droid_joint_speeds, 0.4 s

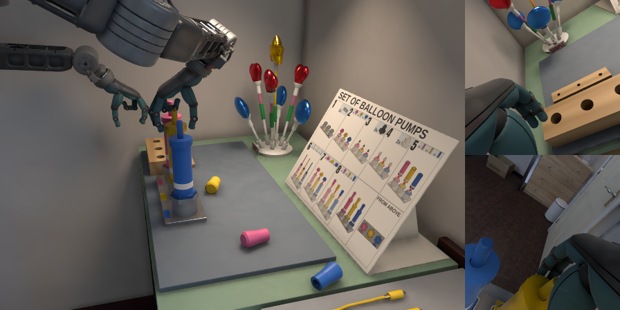R joints 57 8 -81 69 93 -97 -112, 399 28 975, -1 0 -100, -99 12 1, 59, tips 15 10 124, 24 83 125, 6 84 125, -10 40 66. L joints -43 15 12 126 11 -48 13, 297 354 895, -1 0 -100, -98 -18 1, 61, tips 15 -9 125, 23 -84 126, 6 -85 126, -10 -40 66. Torso joints 532. Base. Camera 281 -913 1285, 25 89 -38, 96 -27 -1

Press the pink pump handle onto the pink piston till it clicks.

[0.00, 0.00, 0.00, 0.00, 0.00, 0.00, 0.00, 0.66, 0.000, 0.022, 0.000, 0.000, -0.024, 0.000, 0.000, -0.023, 0.000, 0.000, 0.000, 0.000, 0.00, 0.00, 0.00, 0.00, 0.00, 0.00, 0.00, 0.37, 0.000, 0.000, 0.000, 0.000, 0.000, 0.000, 0.000, 0.000, 0.000, 0.000, 0.000, 0.000, 0.000, 0.000, 0.000, 0.000]
